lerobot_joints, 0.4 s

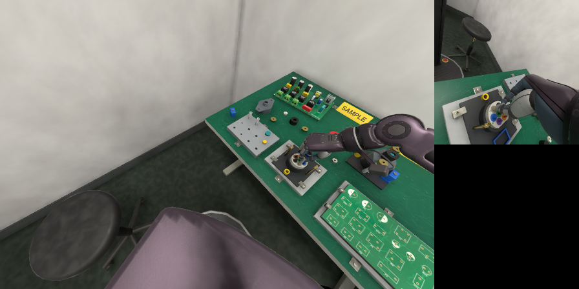R joints 88 52 -95 106 115 -59 -52, 435 -99 843, 0 0 -100, -13 99 0, 0, tips 13 32 105, 14 46 106, 5 36 58, -9 34 51, -18 34 46. Torso joints 547. Base. Camera 111 33 1254, 47 28 -84, 51 -86 0
{"j1.pos": 88.1, "j2.pos": 51.6, "j3.pos": -94.6, "j4.pos": 105.9, "j5.pos": 115.4, "j6.pos": -58.9, "j7.pos": -52.1, "grip.pos": 0, "thumb_x.pos": 12.6, "thumb_y.pos": 31.9, "thumb_z.pos": 104.9, "index_x.pos": 13.5, "index_y.pos": 46.4, "index_z.pos": 105.7, "middle_x.pos": 5.1, "middle_y.pos": 36.4, "middle_z.pos": 57.5, "ring_x.pos": -8.7, "ring_y.pos": 34.4, "ring_z.pos": 51.1, "little_x.pos": -18.3, "little_y.pos": 34.2, "little_z.pos": 46.3, "t1.pos": 546.9, "forward.pos": 0.0, "left.pos": 0.0, "turn_left.pos": 0.0}

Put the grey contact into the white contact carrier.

{"j1.pos": 89.4, "j2.pos": 51.7, "j3.pos": -93.5, "j4.pos": 106.0, "j5.pos": 116.4, "j6.pos": -60.7, "j7.pos": -51.2, "grip.pos": 0, "thumb_x.pos": 12.6, "thumb_y.pos": 37.7, "thumb_z.pos": 102.7, "index_x.pos": 14.5, "index_y.pos": 40.5, "index_z.pos": 103.8, "middle_x.pos": 5.1, "middle_y.pos": 36.4, "middle_z.pos": 57.3, "ring_x.pos": -8.9, "ring_y.pos": 34.6, "ring_z.pos": 51.0, "little_x.pos": -18.1, "little_y.pos": 34.1, "little_z.pos": 46.2, "t1.pos": 546.8, "forward.pos": 0.0, "left.pos": 0.0, "turn_left.pos": 0.0}
